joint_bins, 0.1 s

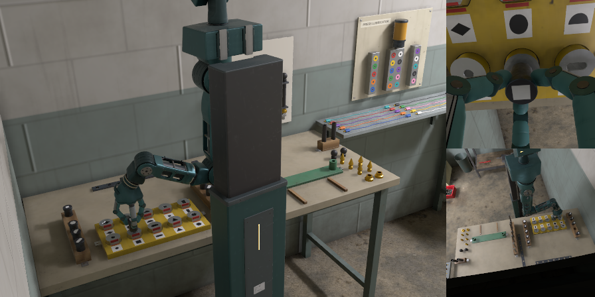R joints -83 -6 122 -21 -82 -150, 160 302 77, 0 0 -100, -66 -75 0, 23, tips 0 -20 151, 19 11 151, -16 9 151. Torso joints 731. Base. Camera -1204 762 990, 77 -48 -42, -54 -84 -3

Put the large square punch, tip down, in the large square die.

128 128 128 128 128 128 14 128 128 128 128 128 128 128 128 128 128 128 128 128
